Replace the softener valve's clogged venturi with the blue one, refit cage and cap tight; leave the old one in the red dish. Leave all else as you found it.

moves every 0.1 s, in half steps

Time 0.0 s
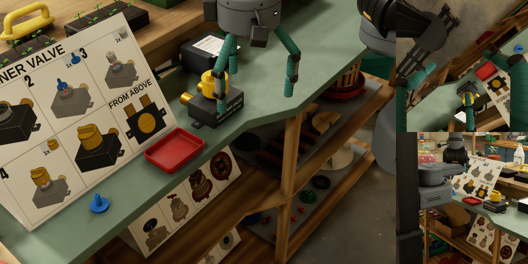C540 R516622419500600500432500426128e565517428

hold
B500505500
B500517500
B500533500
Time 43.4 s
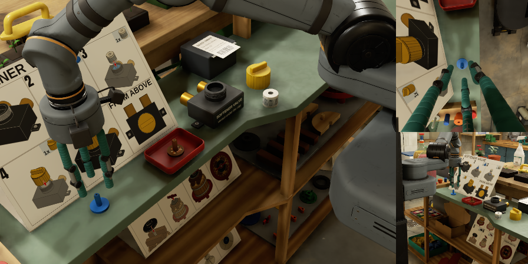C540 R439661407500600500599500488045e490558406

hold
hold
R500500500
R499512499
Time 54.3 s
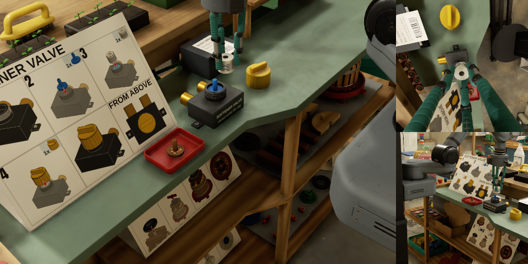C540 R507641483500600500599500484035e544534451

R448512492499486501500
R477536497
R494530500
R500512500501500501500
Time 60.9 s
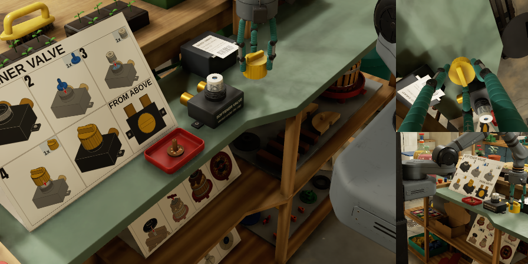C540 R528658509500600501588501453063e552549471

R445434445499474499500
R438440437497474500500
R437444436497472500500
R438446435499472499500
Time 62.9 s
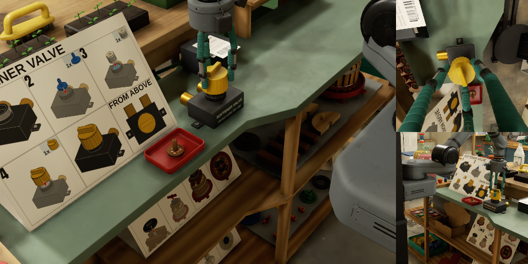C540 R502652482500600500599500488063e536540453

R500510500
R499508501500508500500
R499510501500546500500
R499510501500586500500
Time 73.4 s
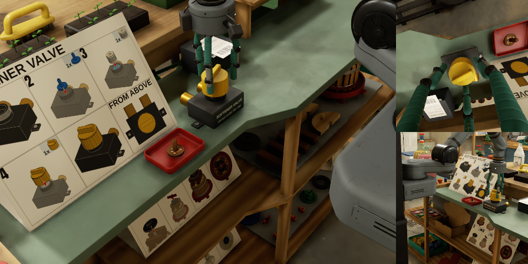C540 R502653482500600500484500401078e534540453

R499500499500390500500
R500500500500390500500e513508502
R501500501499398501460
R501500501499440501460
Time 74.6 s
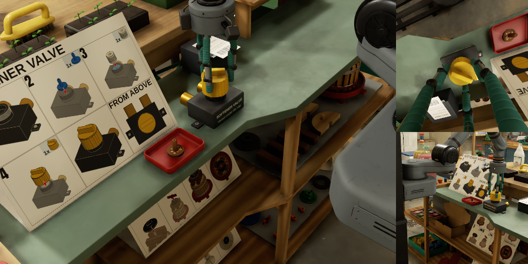C540 R502654482500600500456500410063e534540453

R500500500499610499500
R501500499499610499500
R501500499499610499500
R501500499499610499500
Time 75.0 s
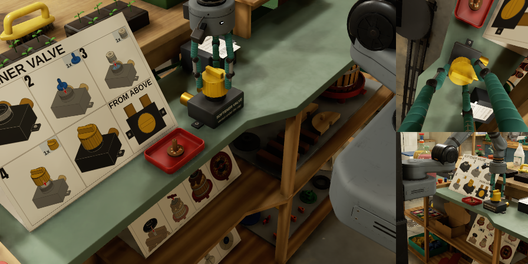C540 R502654482500600500404500473063e533539453

R501500499499610499500
R501502499499610499500
R501502499499612499500
R501502499499610499500
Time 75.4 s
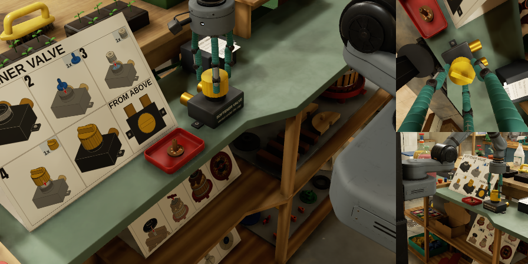C540 R502654482500600501415499553063e531538452

R501502499499610499500
R501502499499610499500
R501502499499610499500
R501502499499610499500
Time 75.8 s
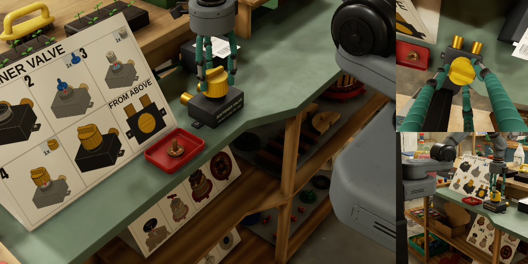C540 R502654482500600501483499599063e529538451

R500502500497610500500
R500502500499610501500
R500502500500602500500
R500502500499564501500
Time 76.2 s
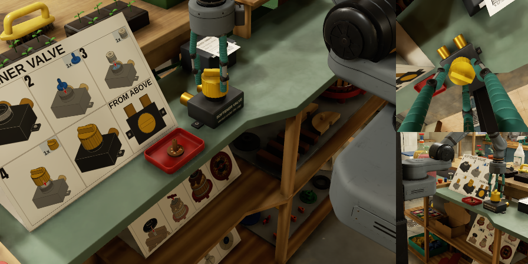C540 R502654482500600501560499580063e527538450

hold
hold
R500502500499500501500
hold
R500502500499498501515
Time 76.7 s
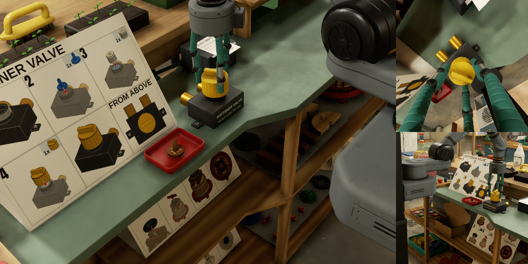C540 R502654482500600500568500574063e527538450

hold
R500502500499488501500
R500500500500450500500
R500498500500410500500e511500509
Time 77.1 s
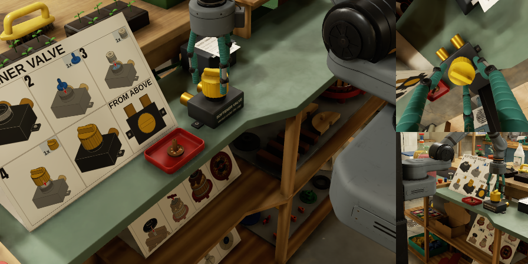C540 R502654482500600500555500584078e528538450

R500498500500392500500
R501500501499390501500
R497500500499390501500
R497500500499390501500
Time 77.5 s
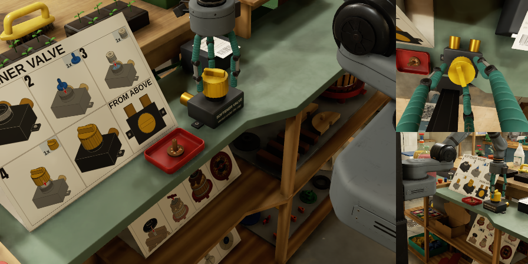C540 R502654482500600500475500597078e530539452

R500500500499390501500
R501500501500390503500
R500500500501390501500
R500498500500390500500
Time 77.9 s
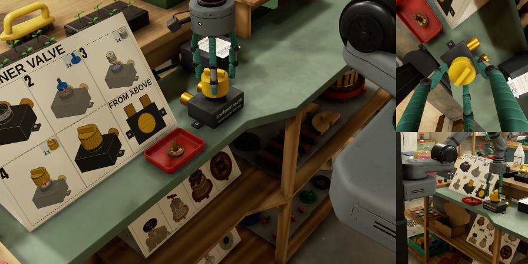C540 R502654482500600500412500547078e531539452

R500498500500388500500
R501500501499390501500
R501500501499392501500
R500500500500390500500
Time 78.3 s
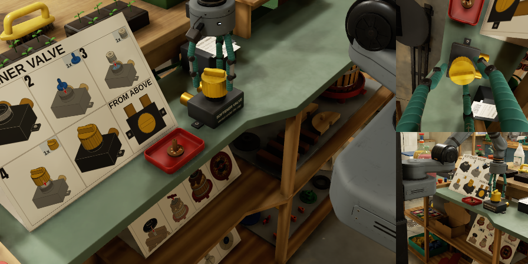C540 R502654482500600500406500465078e533539453

R499500499500390500500
R499500499500390500500
R501500501500390500500
R501500501500390500500
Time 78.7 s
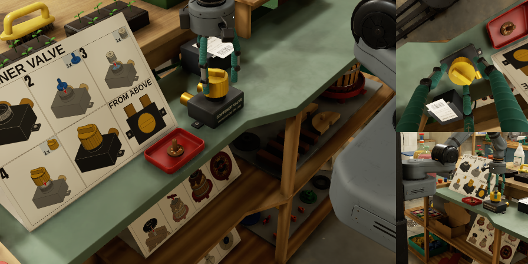C540 R502654482500600501463500407078e534540453

R500500500499390501500
R500500500499390501500
R500500500500390500500
R500500500500390500500
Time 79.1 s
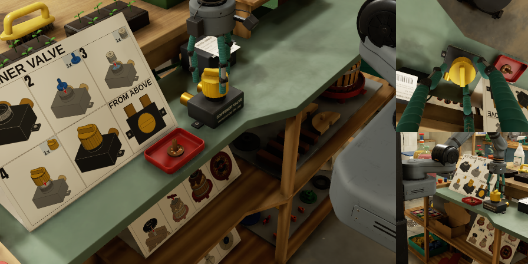C540 R502654482500600500544500410078e535540454

R500500500500390500500
R500500500500390500500
R500500500500390500500
R500500500500398500460
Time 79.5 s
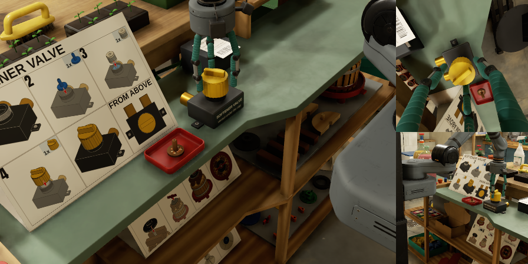C540 R502654482500600500596500473078e536541454

R501500501500440500460
R500500500500482500460
R500500500500500500460
R500500500500502500460
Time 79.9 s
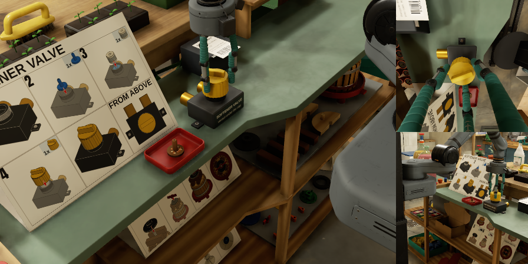C540 R502654482500600500600500500063e536541454

R500500500500502500490
R500500500500502500490
R500500500500500500490
hold
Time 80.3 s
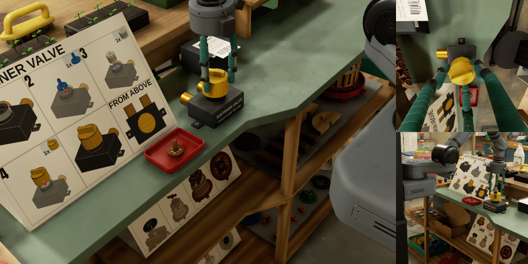C540 R502654482500600500600500499063e536541454

hold
hold
R500500500500544500500e506504500
R500502500500588500500
R501502501500604500500
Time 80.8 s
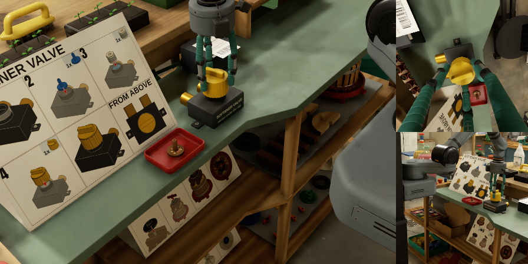C540 R502654482500600500594500467063e536542454

R501502501500604500500
R501502501500604500500
R501502501500604500500
R501502501499604499500
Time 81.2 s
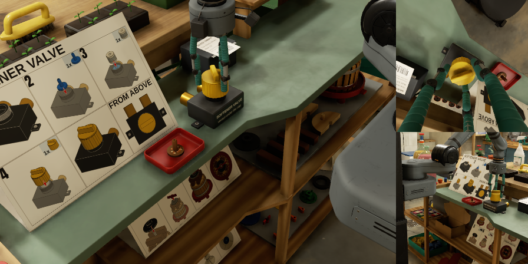C540 R502654482500600500543500410063e535541454

R501502501499604499500
R501502501499604499500
R501502501499606499500
R501502501499606499500
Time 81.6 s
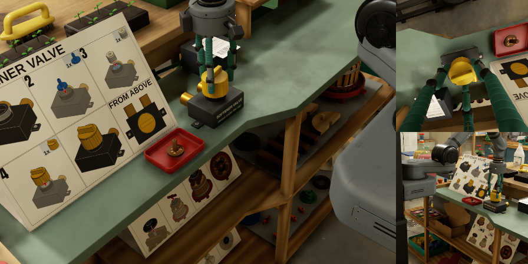C540 R502654482499600500466500406063e534540453

R501502501499604499500
R501502501499604499500
R501502501499604499500
R501502501499604499500
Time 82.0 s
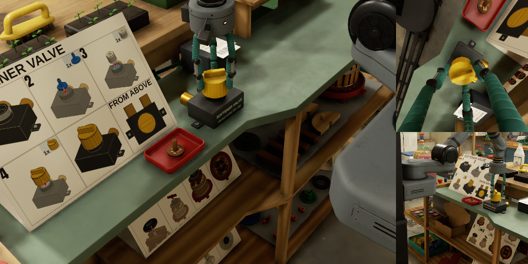C540 R502654482500600501409500458063e533539453

R501502501499604499500
R501502501499604499500
R503502500499604499500
R503502500499606499500
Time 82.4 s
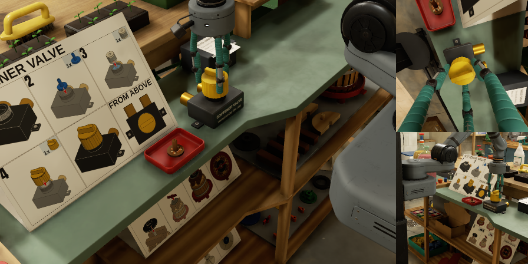C540 R502654482500600501406500534063e531539452

R503502500497606500500
R503504500497604500500
R503504500497604500500
R503504500500604500500
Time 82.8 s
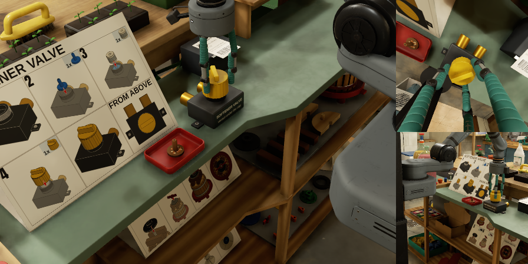C540 R502654482500600501459500591063e529539452

R503504500500604500500
R501504501499604501500e500502503
R501504501499598501500
R501504501500564500500
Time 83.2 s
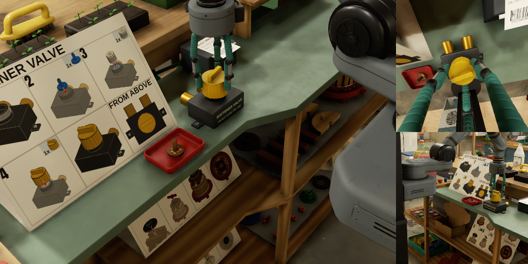C540 R502654482500600500526500596064e528538451

hold
R501502501
hold
R501502501500510500521
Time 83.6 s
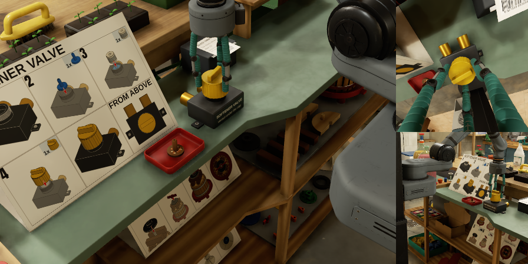C540 R502655482500600500538500592063e528538451

hold
hold
hold
hold
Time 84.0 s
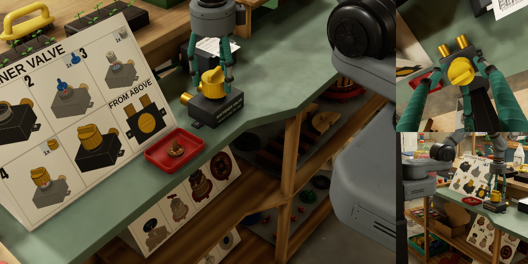C540 R502655482500600500542500591083e529539451

hold
R500496500
R500476500
R500450500500500500540
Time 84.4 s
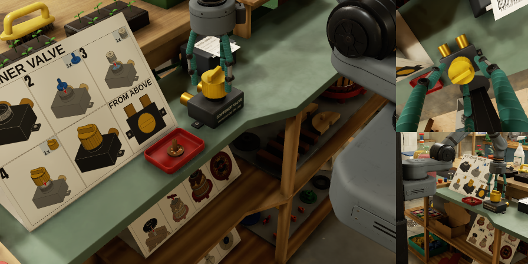C540 R502653482500600500542500591084e529537451

R499426499500500500540
R502412496500500500540
R515412483499500499539
R529422467
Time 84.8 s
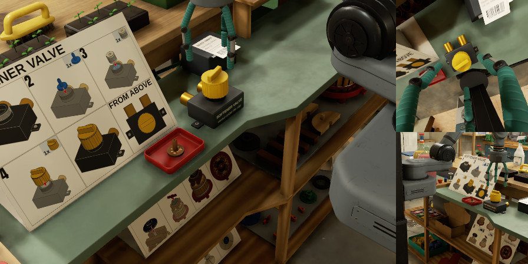C540 R503635481500600500543500590105e535529443

R542438449
R553454436
R550468439e555468448
R541476450
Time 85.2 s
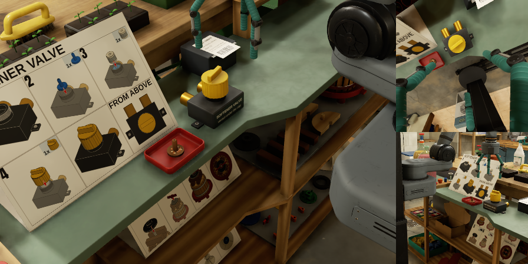C540 R513624468499600501543499590128e547520430

R525488471
hold
hold
hold
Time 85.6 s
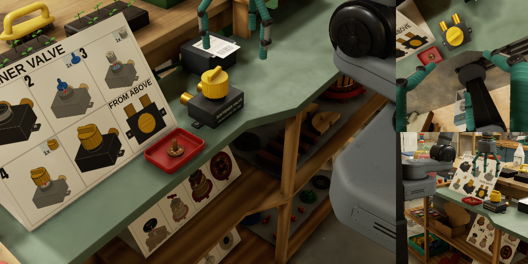C540 R516622465500600500543500590128e550519427

hold
hold
hold
hold
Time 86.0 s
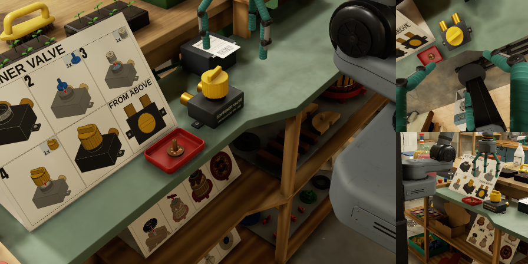C540 R516622465500600500543500591128e550519427

hold
hold
hold
hold
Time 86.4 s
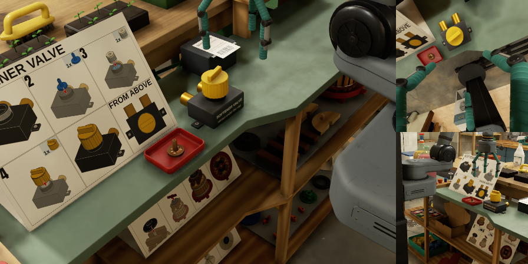C540 R516622465500600500543500590128e550519427

hold
hold
hold
hold
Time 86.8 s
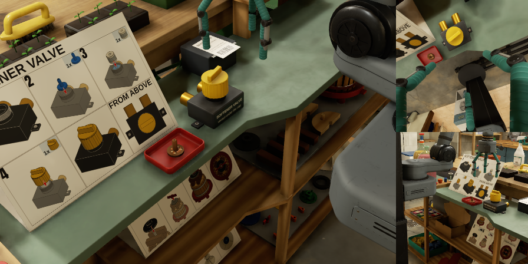C540 R516622465500600500543500590128e550519427

done
